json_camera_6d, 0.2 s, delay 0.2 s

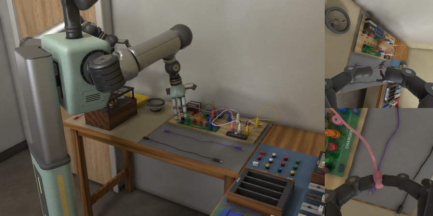R 102 16 1745, 23 92 33, -14 36 -92, 7, tips 0 -14 129, 23 88 140, 0 11 130, -23 77 146. L -185 -290 1858, 81 51 29, 58 -65 -50, 16, tips 0 18 129, 23 -103 129, 0 -16 131, -23 -103 129. Base. Camera 849, -3 -91 -40
{"right": {"position": [0.102, 0.016, 1.745], "rotation": [0.964, -0.164, -0.209, -0.137, 0.364, -0.921], "gripper": 0.007, "thumb": [0.000, -0.014, 0.129], "index": [0.023, 0.088, 0.140], "middle": [0.000, 0.011, 0.130], "ring": [-0.023, 0.077, 0.146]}, "left": {"position": [-0.185, -0.290, 1.858], "rotation": [0.067, -0.571, 0.819, 0.580, -0.645, -0.497], "gripper": 0.016, "thumb": [0.000, 0.018, 0.129], "index": [0.023, -0.103, 0.129], "middle": [0.000, -0.016, 0.131], "ring": [-0.023, -0.103, 0.129]}, "base": [0.000, 0.000, 0.000]}

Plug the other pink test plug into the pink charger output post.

{"right": {"position": [0.160, -0.007, 1.804], "rotation": [0.916, -0.362, -0.174, -0.010, 0.412, -0.911], "gripper": 0.000, "thumb": [0.000, -0.004, 0.123], "index": [0.023, 0.087, 0.140], "middle": [0.000, -0.004, 0.121], "ring": [-0.023, 0.077, 0.145]}, "left": {"position": [-0.185, -0.290, 1.859], "rotation": [0.067, -0.571, 0.818, 0.581, -0.644, -0.497], "gripper": 0.016, "thumb": [0.000, 0.018, 0.129], "index": [0.023, -0.103, 0.129], "middle": [0.000, -0.017, 0.130], "ring": [-0.023, -0.102, 0.129]}, "base": [0.000, 0.000, 0.000]}
